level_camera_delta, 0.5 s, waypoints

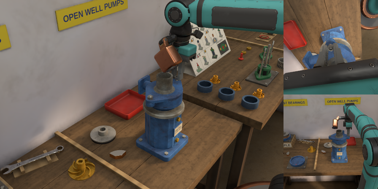R 120 481 903, 0 100 0, 74 0 -67, 16. Camera 1480, 0 53 85, 100 1 0

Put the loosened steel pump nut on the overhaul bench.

R500498500500393500484
